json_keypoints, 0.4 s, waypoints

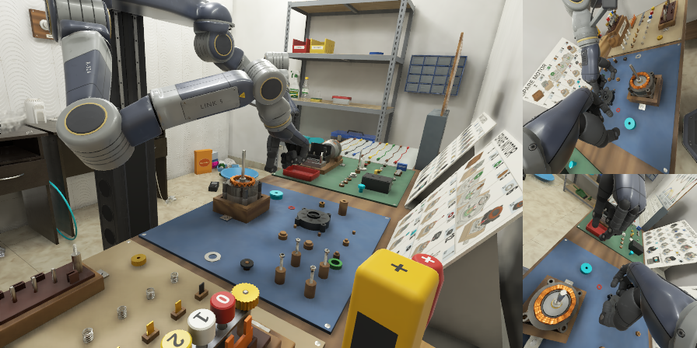R 451 26 113, -5 -1 -100, 13 99 -1, 17, tips 17 25 107, 17 69 107, 6 44 74, -10 40 66, -22 39 60. L 370 138 160, 0 -1 -100, -70 71 -1, 13, tips 15 -27 125, 15 -66 125, 7 -44 74, -10 -41 66, -21 -39 60. Base. Camera 764 -585 332, -49 82 -32, 85 53 6
{"right": {"points": [456.1, 27.1, 232.9, 448.4, 8.0, 113.3, 453.0, 44.3, 112.8], "thumb": [16.9, 24.6, 106.7], "index": [17.2, 68.8, 107.3], "middle": [6.1, 43.5, 74.4], "ring": [-9.9, 40.2, 66.4], "little": [-21.5, 39.1, 60.1]}, "left": {"points": [370.5, 139.8, 279.7, 358.7, 150.2, 159.6, 381.7, 126.7, 159.8], "thumb": [15.0, -26.8, 124.5], "index": [15.4, -66.0, 125.2], "middle": [6.6, -43.7, 74.5], "ring": [-9.7, -40.6, 65.9], "little": [-21.4, -39.2, 59.7]}, "base": [0.0, 0.0, 0.000]}

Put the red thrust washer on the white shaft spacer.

{"right": {"points": [473.3, 89.3, 149.0, 472.2, 69.4, 29.2, 461.4, 104.2, 29.1], "thumb": [17.5, 24.6, 106.2], "index": [17.1, 68.4, 107.7], "middle": [6.1, 43.3, 74.9], "ring": [-9.9, 40.9, 66.3], "little": [-21.3, 39.3, 60.2]}, "left": {"points": [370.9, 141.2, 273.1, 359.0, 152.3, 153.1, 381.7, 129.1, 153.1], "thumb": [15.6, -27.4, 124.6], "index": [14.9, -66.4, 125.3], "ring": [-9.8, -40.7, 66.3], "little": [-21.5, -39.2, 60.0]}, "base": [0.1, 0.1, 0.000]}
